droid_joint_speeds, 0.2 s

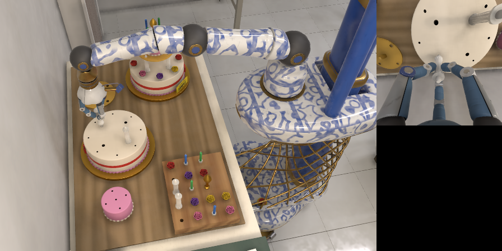R joints 1 70 2 29 -2 80 -56, 715 -4 171, 1 1 -100, 55 83 1, 10, tips 0 -15 146, 11 6 146, -10 5 146. Torso joints 534. Base. Camera 580 899 1217, -12 -60 -79, -98 19 0

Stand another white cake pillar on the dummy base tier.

[0.00, 0.02, 0.00, 0.09, 0.00, -0.11, 0.00, 1.00, 0.000, 0.015, -0.011, -0.016, -0.010, -0.016, 0.015, -0.011, -0.016, -0.001, 0.000, 0.000, 0.00]
